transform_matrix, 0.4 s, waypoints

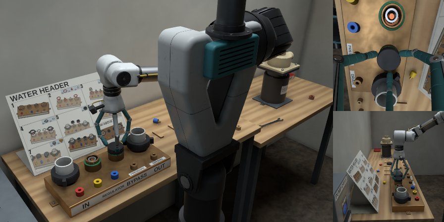R 456 -26 101, 0 0 -100, 90 -43 0, 58, tips 0 -35 199, 31 17 199, -29 21 199. Base. Camera -442 513 787, 67 -58 -47, -65 -76 1
matrix: 0.432 0.902 -0.004 0.456 0.902 -0.432 0.002 -0.026 0.000 -0.005 -1.000 0.101; gripper: 0.058; thumb: 0.000 -0.035 0.199; index: 0.031 0.017 0.199; middle: -0.029 0.021 0.199
base: 0.000 0.000 0.000

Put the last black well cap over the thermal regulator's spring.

matrix: 0.432 0.902 -0.005 0.456 0.902 -0.432 0.002 -0.026 0.000 -0.005 -1.000 0.154; gripper: 0.070; thumb: 0.000 -0.041 0.200; index: 0.037 0.021 0.199; middle: -0.036 0.021 0.200
